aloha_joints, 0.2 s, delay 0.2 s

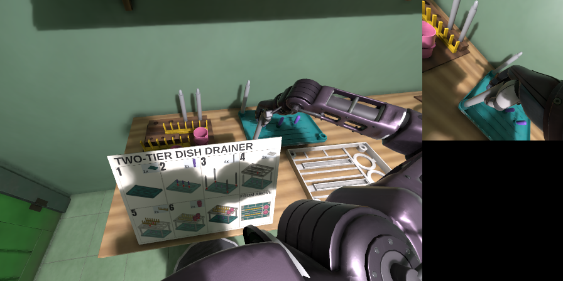R joints 115 96 -118 124 -119 61 -136, 409 -381 158, 0 -1 -100, 99 -16 0, 12, tips 12 27 104, 20 52 105, 5 51 105, -9 36 47, -18 35 42. Torso joints 709. Base. Camera 118 -36 564, 56 -27 -78, -43 -90 0
[2.003, 1.680, -2.055, 2.158, -2.075, 1.058, -2.375, 0.15, 0.012, 0.027, 0.104, 0.020, 0.052, 0.105, 0.005, 0.051, 0.105, -0.009, 0.036, 0.047, -0.018, 0.035, 0.042, 0.709, 0.000, 0.000, 0.000]

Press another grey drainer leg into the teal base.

[1.979, 1.678, -2.076, 2.154, -2.108, 1.022, -2.354, 0.00, 0.013, 0.042, 0.099, 0.018, 0.044, 0.103, 0.005, 0.045, 0.103, -0.009, 0.036, 0.047, -0.018, 0.035, 0.042, 0.709, 0.000, 0.000, 0.000]
